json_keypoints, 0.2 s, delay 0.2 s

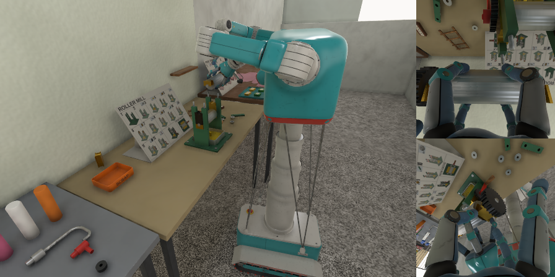R 372 -223 347, 0 33 -94, -97 22 7, 41, tips 0 -27 123, 92 0 112, 0 27 123, -96 0 109. L 390 -147 299, 72 -16 -68, -32 79 -52, 73, tips 0 44 123, 45 0 123, 0 -42 123, -43 0 123. Base. Camera 98 994 619, 26 -83 -49, -96 -26 -6
{"right": {"points": [371.7, -262.3, 460.6, 401.6, -229.3, 345.1, 342.3, -216.1, 349.6], "thumb": [0.0, -27.1, 123.4], "index": [92.0, 0.0, 112.2], "middle": [0.0, 27.2, 123.3], "ring": [-95.5, 0.0, 108.9]}, "left": {"points": [304.0, -127.5, 380.2, 375.2, -110.1, 274.4, 404.9, -183.6, 323.2], "thumb": [0.0, 44.5, 122.8], "index": [44.9, 0.0, 123.1], "middle": [0.0, -42.0, 123.0], "ring": [-42.8, 0.0, 122.9]}, "base": [0.0, 0.0, 0.000]}

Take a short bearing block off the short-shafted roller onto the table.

{"right": {"points": [374.1, -259.4, 442.0, 404.3, -224.9, 327.0, 344.6, -211.7, 331.6], "thumb": [0.0, -27.2, 123.4], "index": [96.0, 0.0, 108.3], "middle": [0.0, 27.7, 123.0], "ring": [-96.4, 0.0, 109.2]}, "left": {"points": [302.8, -126.7, 383.3, 376.4, -115.9, 281.4, 401.3, -177.3, 322.8], "thumb": [0.0, 23.7, 118.2], "index": [8.9, -1.0, 112.0], "middle": [7.0, -9.0, 112.0], "ring": [-12.7, 0.0, 114.9]}}
